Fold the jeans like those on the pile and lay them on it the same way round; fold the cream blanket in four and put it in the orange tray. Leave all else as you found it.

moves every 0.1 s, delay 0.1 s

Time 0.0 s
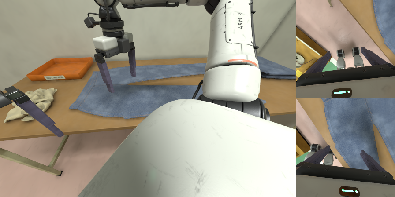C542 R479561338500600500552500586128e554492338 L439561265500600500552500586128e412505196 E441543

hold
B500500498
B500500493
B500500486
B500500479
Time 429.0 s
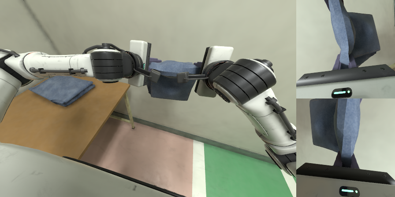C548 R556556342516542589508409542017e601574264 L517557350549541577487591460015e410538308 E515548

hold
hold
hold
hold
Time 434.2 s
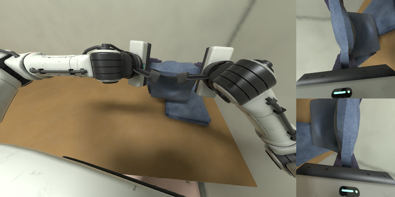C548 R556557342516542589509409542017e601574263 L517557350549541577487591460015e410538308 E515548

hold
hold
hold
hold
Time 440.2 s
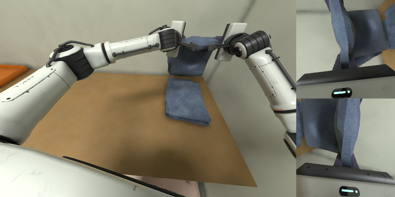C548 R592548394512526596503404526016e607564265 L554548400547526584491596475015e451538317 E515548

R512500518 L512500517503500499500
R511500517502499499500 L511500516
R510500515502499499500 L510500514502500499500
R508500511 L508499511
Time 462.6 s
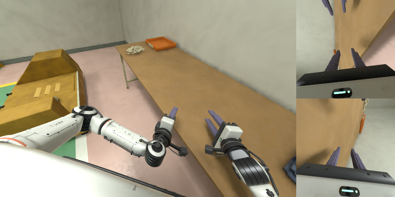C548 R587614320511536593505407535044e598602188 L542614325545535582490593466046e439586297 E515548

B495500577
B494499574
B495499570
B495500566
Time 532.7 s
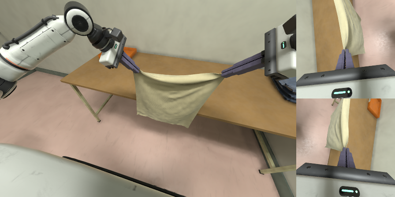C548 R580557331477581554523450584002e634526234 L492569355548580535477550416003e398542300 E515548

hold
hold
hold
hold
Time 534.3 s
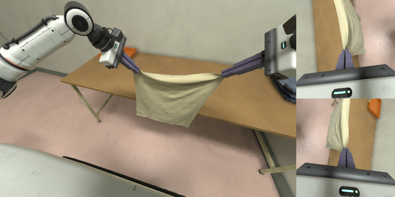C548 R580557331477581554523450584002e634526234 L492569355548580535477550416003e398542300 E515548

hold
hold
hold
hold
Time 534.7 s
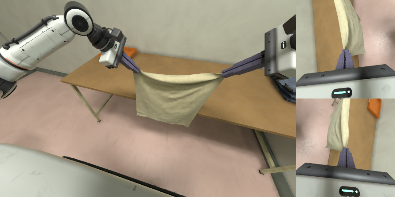C548 R580557331477581554523450584002e634526234 L492569355548580535477550416003e398542300 E515548

hold
hold
hold
hold
B502500500
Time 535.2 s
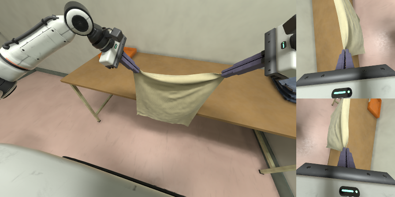C548 R580557331477581554523450584002e634526234 L492569355548580535477550416003e398542300 E515548

B510500499
B523500497
B538500495
B549500494
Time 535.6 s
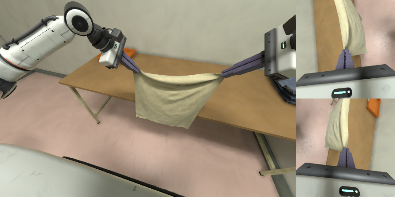C548 R580557331477581555523450583002e635526235 L492568355548580535478550416003e398543301 E515548

B556500493
B560499493
B559499493
B554500493
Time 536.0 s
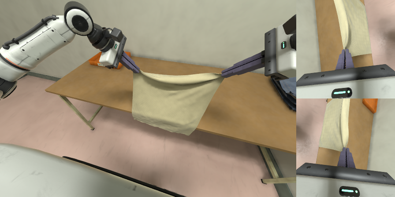C548 R580557331477581554523450584002e634526234 L492569355548580535477550416003e398542300 E515548

B546500494
B535500496
B521500498
hold
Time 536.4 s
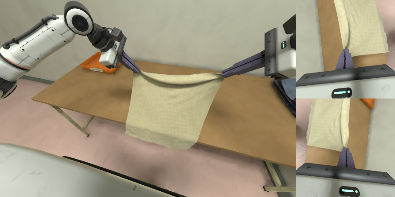C548 R580558331477581554523451584002e634526234 L492569355548581534477549416003e397542300 E515548

hold
hold
hold
hold
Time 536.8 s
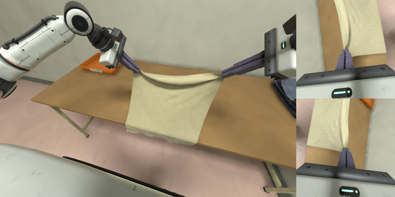C548 R580557331477581554523450584002e634526235 L492568355548580535478550416003e398542301 E515548

hold
hold
hold
hold
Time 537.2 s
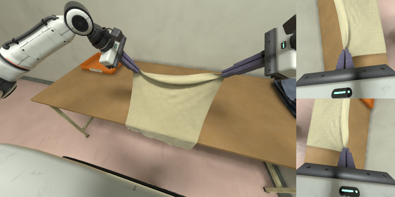C548 R580557331477581554523450584002e634526234 L492569355548580535477550416003e398542300 E515548

hold
R501502506501500500500 L501501505501500500500
R503505513502500500500 L502503511502500500500
R505509519502500499500 L504505516503500499500
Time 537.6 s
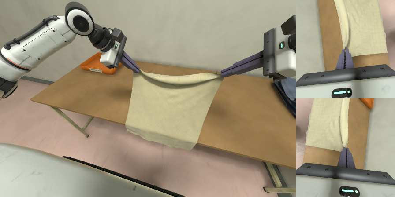C548 R581558333477580555523449583002e634526235 L493569357548580535477551417003e398543301 E515548

R507510523503500499500 L505506519503500499500
R507511524504500499500 L505507521504500499500
R507511524504500499500 L505507522504500499500
R507511524504500499500 L505508521504500499500
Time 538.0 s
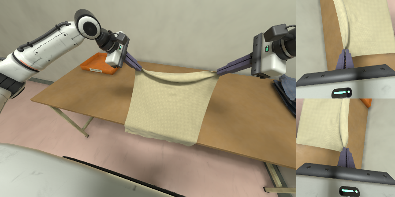C548 R584563344478578559522445581002e633529240 L495572366550577539478555420003e401545303 E515548

R506511525504500499500 L504508521504499499500
R507512524504500499500 L505508521504499499500
R506512523505500499500e496503508 L505509520504500499500
R507513523505500499500e496504508 L505510520504500499500
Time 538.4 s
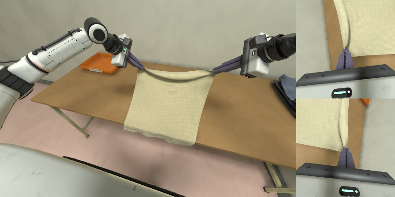C548 R586568353478575562521441578002e631532244 L497575374550575543479559422003e404547304 E515548

R506512523504500499500 L505509520504500499500
R506513522504500499500 L505509521505500499500
R506514522504500499500 L505511520504500499500
R507514522504501499500 L504511519504499499500
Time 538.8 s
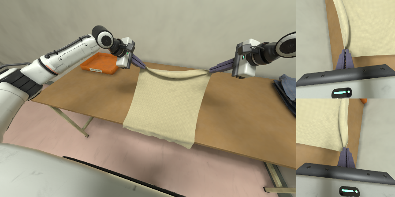C548 R589574365479571567519436574002e628535249 L500581384552571547480564426003e408551306 E515548

R506514522504501499500 L504511519504499499500
R506514522504500499500 L505512519504500499500
R506515522504500499500 L505513520504500499500
R506516521504500499500 L505513520504500499500e509504503
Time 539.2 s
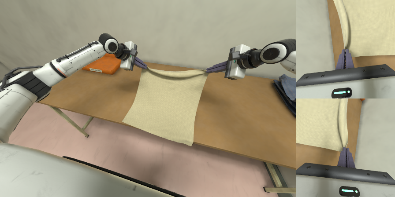C548 R592581374480568571519432571002e625539254 L502586393553568551481568429003e412554308 E515548

R506516520504500499500 L505513519504500499500
R506516520504501499500 L505513518504500499500
R506517521504501499500 L505516518504500499500
R506517521504500499500 L505516519504499499500
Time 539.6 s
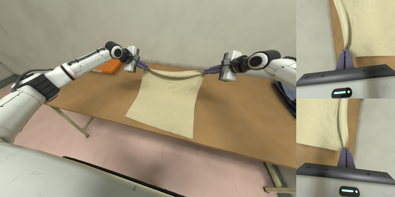C548 R594588383481564574518428567002e620545259 L504593401554564555482572433003e417557309 E515548

R505518519504500499500 L504515519504499499500
R505516517504501499500 L504514517504500499500
R504515516503501499500 L504513515503500499500
R504512513502500499500 L503510511
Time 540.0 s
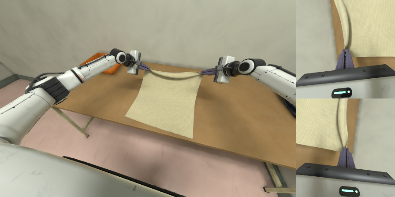C548 R596596391482561577517425563002e614550264 L506599408555561558483576437003e423560310 E515548

R503508509502500499500 L501508508502499500500
R502503504
R500501501 L500501501
hold
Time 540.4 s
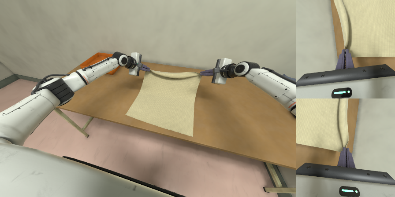C548 R597598394482560578516423562002e612552266 L507601410554560559483577438003e425561310 E515548

R500500500
hold
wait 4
R498499494 L499501497
R496498487e514494490 L497501494
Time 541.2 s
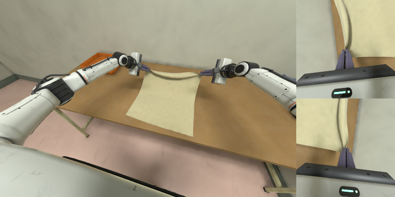C548 R596598392482560578516423562002e613551265 L507601410554560559483577438003e424561310 E515548

R495497481499500500500 L496502490499500500500
R493497476 L496502488
R492497474499500501500 L495503487498501500500
R492498473498500501500 L494503486
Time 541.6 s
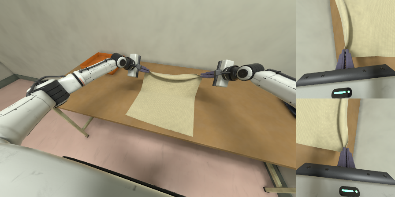C548 R594596383482560578517424563002e621548257 L505602405554561558483576437003e420562308 E515548

R492499473 L494503485499500501500
R491499474 L495503484499500501500
R491501473 L494502483499500500500
R491501473e512496482 L494502482
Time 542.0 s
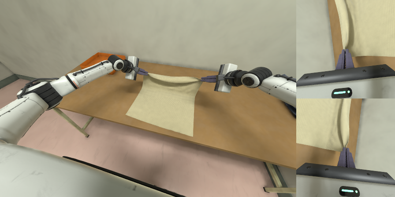C548 R590596371482561577517425564002e627548249 L502603398554562557483575436003e414562305 E515548

R491501472499500500500 L493502481
R490502472 L493502480
R490504471 L492502479
R490503472 L492502479e483495491
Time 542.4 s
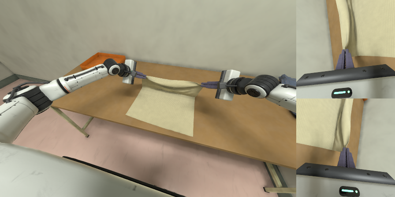C548 R586597359483562577517425564002e632547241 L499604390554562557483575436003e406563301 E515548

R490503472 L492502478e483496490
R490505472 L493502478
R490505472 L493503477
R490505473 L492503478
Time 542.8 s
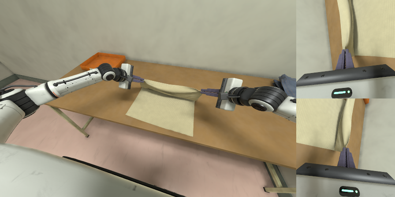C548 R581599346483562577517425564002e635548233 L496605380554562557483575436003e399562296 E515548

R491506474 L492503479
R491507475 L492504479
R492508476501499500500 L493506479501500500500
R492510476502499500500 L493507480502500499500
